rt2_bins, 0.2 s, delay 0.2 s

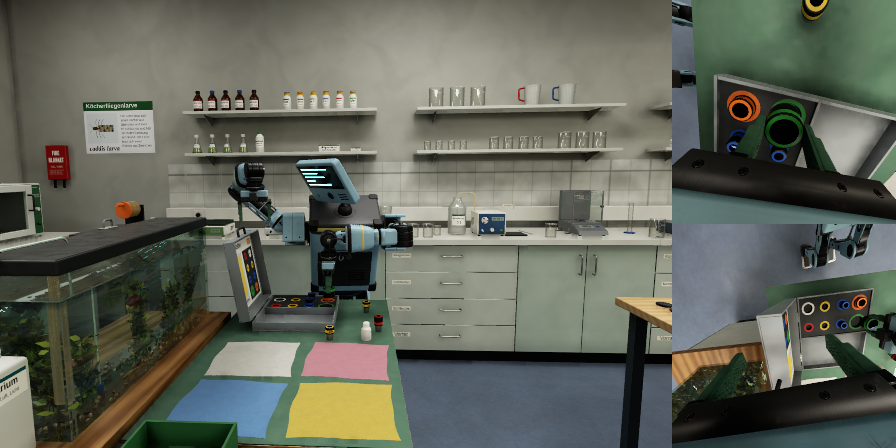R 319 -400 385, 0 0 -100, 0 100 0, 110. L 435 -88 101, -1 0 -100, 99 -11 -1, 48. Base. Camera 2184 -128 579, -99 4 -12, 4 100 -1

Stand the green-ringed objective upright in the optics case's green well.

0 128 128 128 128 128 128 0 128 127 122 128 128 128 161 128 128 128
